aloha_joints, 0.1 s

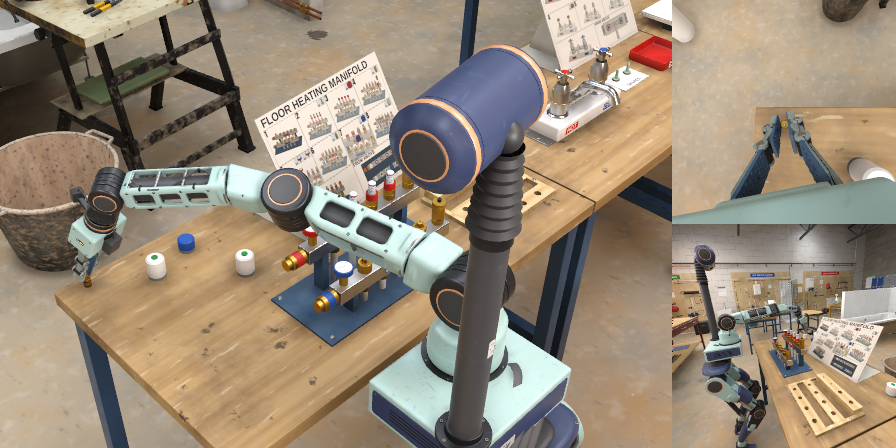R joints -9 82 63 34 -74 58 28, 789 311 47, 42 12 -90, 26 -97 0, 13. Torso joints 322. Base. Camera -567 875 1253, 57 -54 -62, -69 -72 0
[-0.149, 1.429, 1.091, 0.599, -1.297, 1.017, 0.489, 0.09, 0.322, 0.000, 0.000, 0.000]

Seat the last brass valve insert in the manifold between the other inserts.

[-0.148, 1.423, 1.091, 0.601, -1.295, 1.021, 0.489, 0.00, 0.322, 0.000, 0.000, 0.000]
